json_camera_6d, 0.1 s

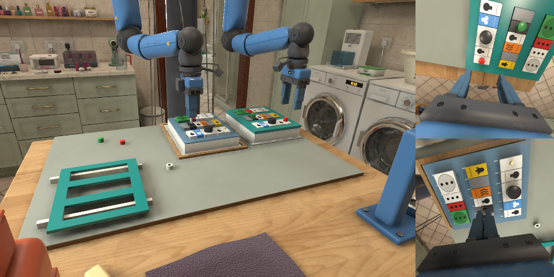R -54 -83 861, -2 91 42, 35 39 -85, 7. L 292 -123 920, -2 91 41, -35 -39 85, 58. Base. Camera 386, 2 -91 -41
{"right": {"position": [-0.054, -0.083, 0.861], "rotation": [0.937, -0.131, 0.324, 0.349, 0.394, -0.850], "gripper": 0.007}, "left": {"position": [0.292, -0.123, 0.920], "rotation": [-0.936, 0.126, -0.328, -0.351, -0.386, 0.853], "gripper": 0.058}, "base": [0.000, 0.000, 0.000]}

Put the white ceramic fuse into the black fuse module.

{"right": {"position": [-0.053, -0.079, 0.863], "rotation": [0.937, -0.131, 0.324, 0.349, 0.394, -0.850], "gripper": 0.000}, "left": {"position": [0.291, -0.123, 0.920], "rotation": [-0.936, 0.126, -0.328, -0.351, -0.386, 0.853], "gripper": 0.058}, "base": [0.000, 0.000, 0.000]}
